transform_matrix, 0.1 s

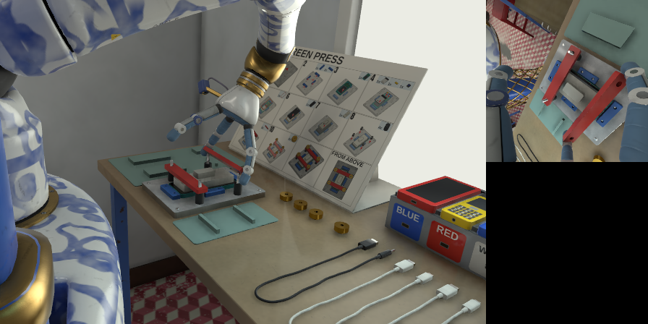R 315 -334 72, -12 53 -84, 20 -81 -54, 142, tips 0 -92 141, 83 43 141, -72 42 144. Base. Camera -441 -117 359, 88 -33 -35, -33 -94 6
matrix: 0.972 0.205 -0.116 0.315 0.235 -0.813 0.533 -0.334 0.015 -0.545 -0.838 0.072; gripper: 0.142; thumb: 0.000 -0.092 0.141; index: 0.083 0.043 0.141; middle: -0.072 0.042 0.144
base: 0.000 0.000 0.000

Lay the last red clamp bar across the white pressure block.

matrix: 0.972 0.203 -0.120 0.314 0.235 -0.807 0.541 -0.333 0.013 -0.554 -0.832 0.077; thumb: 0.000 -0.093 0.142; index: 0.071 0.040 0.146; middle: -0.061 0.040 0.148
